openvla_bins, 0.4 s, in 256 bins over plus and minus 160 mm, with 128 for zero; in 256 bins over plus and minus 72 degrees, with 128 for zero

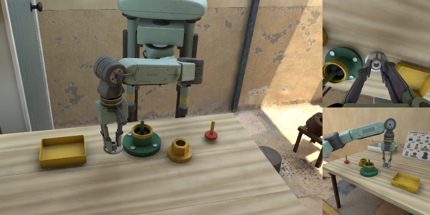R -150 107 1032, -5 84 54, -87 23 -44, 22. Camera 728, 5 -84 -54

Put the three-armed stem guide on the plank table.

125 155 145 128 129 129 25
